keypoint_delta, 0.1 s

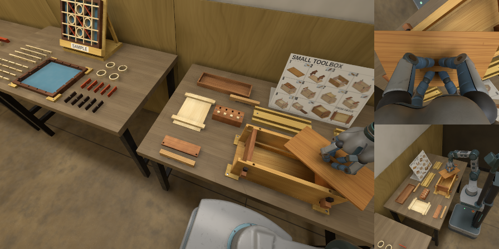R 515 544 243, 0 100 0, 16 0 99, 21, tips 0 -20 155, 20 0 156, 0 20 156, -20 0 156. Base. Head 22 54. Camera 1544, 0 81 59, 100 0 0

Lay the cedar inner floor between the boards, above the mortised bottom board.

R468500511507500514493500486t500521488i465500476m500466476r533500477 B500500500
